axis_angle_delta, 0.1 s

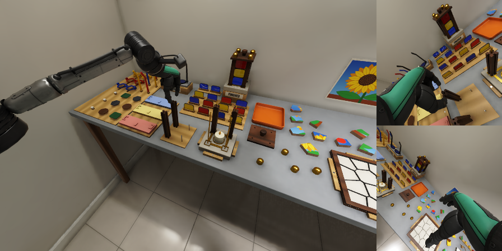R 408 -363 418, 1 0 -100, 100 -1 1, 96, tips 15 -12 123, 21 106 124, 4 106 125, -13 107 122, -28 104 102. L 636 149 161, 0 0 -100, -96 28 0, 21, tips 15 -21 124, 15 -72 126, 6 -43 74, -10 -40 66, -22 -39 59. Base. Head 9 33. Camera 161 14 462, 72 13 -68, 15 -99 -2

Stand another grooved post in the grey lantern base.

right position: 0.0 -0.1 0.0
left position: 0.1 0.2 -0.4; rotation: 0.98 0.06 0.18 0.4; gripper: 2.2; thumb: 0.0 0.0 0.0; index: 0.0 0.1 0.0; middle: 0.0 0.0 -0.1; ring: 0.0 0.0 -0.1; little: 0.0 0.0 0.0
base: 0.0 0.0 0.0
